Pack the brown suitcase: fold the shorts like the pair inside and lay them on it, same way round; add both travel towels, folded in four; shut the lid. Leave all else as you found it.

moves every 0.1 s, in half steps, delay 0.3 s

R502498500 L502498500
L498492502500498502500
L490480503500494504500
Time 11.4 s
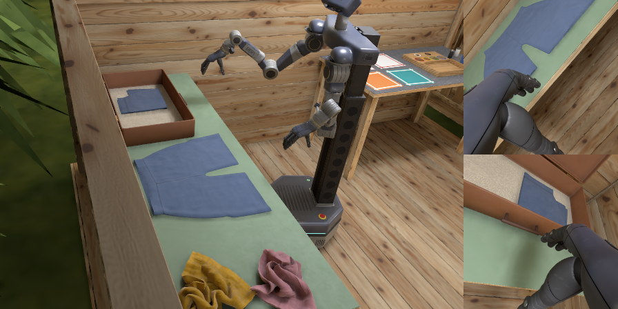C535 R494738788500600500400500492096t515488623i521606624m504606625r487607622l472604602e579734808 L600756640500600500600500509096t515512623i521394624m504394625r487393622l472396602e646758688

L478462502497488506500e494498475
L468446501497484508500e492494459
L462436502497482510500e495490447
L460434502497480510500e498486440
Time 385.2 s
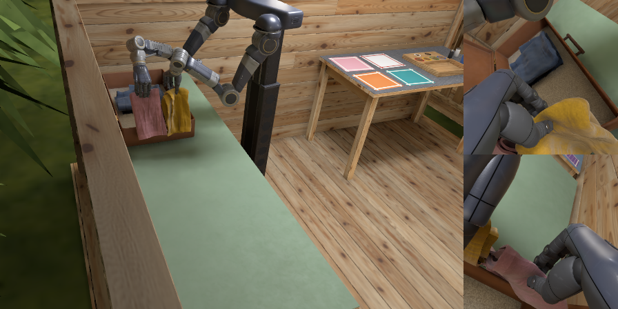C535 R418723677500600499539499408005t516526624i521546624m505546625r487547622l472549610e451704749 L450723696500600499540499408003t515471624i521453625m504453625r487453622l472414610e516718681

hold
hold
hold
hold
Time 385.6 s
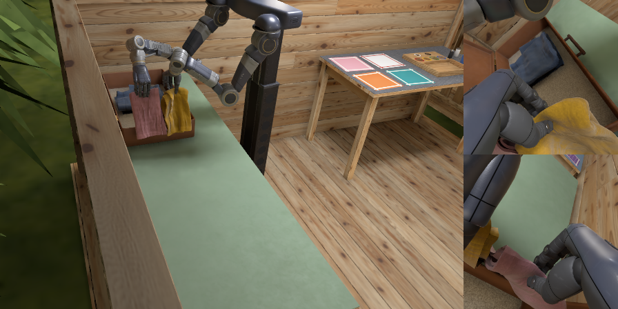C535 R418723676500600500539500408005t516526624i521546624m505546625r487547622l472549610e450704751 L450723695500600500540500408003t515471624i521453625m504453625r487453622l472414610e515718683

hold
hold
hold
hold
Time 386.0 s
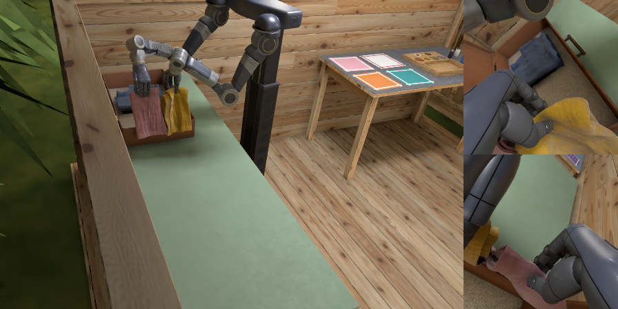C535 R417723677500600500539499408005t516526624i521546624m505546625r487547622l472549610e450704752 L449723697500600500540500408003t515471624i521453625m504453625r487453622l472414610e515718683

hold
hold
hold
hold
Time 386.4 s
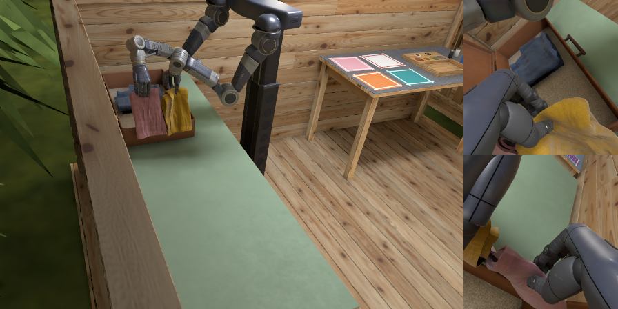C535 R418723677500600500539500408005t516526624i521546624m505546625r487547622l472549610e450704752 L449723696500600500540500408003t515471624i521453625m504453625r487453622l472414610e515718683

hold
R497500508 L499500506
R492502515 L495502514
R488504525 L488504521
R483506532 L485506527
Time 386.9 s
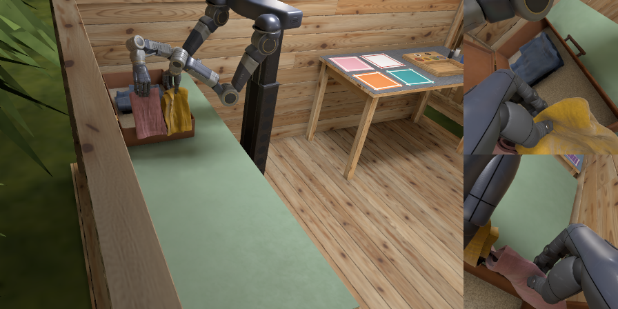C535 R417723677500600500539500408005t516526624i521546624m505546625r487547622l472549610e450704752 L449723696500600500540500408003t515471624i521453625m504453625r487453622l472414610e515718683

R481506534 L483508527
R481508534 L483508527
R481510532 L485510527
R483512532 L485512527500502502500
